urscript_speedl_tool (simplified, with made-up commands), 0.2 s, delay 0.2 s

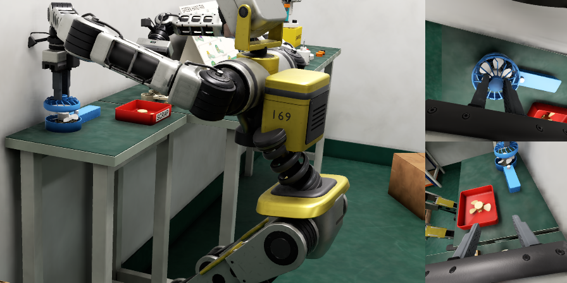R -189 391 2004, -26 64 -72, -94 -1 33, 60. L -376 406 1723, 0 100 0, 33 0 94, 26. Base. Camera 1300, 2 29 96, 100 -6 0

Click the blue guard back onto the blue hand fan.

right: speedl(in_tool([0.000, 0.000, 0.000, 0.00, 0.00, 0.00]), a=5)
right: rq_move(117)
left: speedl(in_tool([-0.009, -0.002, 0.051, 0.00, 0.00, 0.00]), a=5)
left: rq_move(217)
set_base([0.000, 0.000, 0.00])
